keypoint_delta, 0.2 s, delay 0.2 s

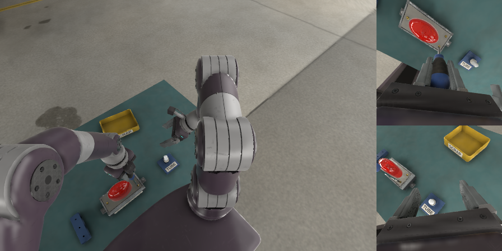R -101 682 428, -73 68 4, 5 -1 100, 85. L -224 667 251, 0 100 1, 44 -1 90, 30. Base. Camera 861, 0 82 58, 100 0 0

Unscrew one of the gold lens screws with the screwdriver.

R500500500 L501502501517500467483499532 B500500500
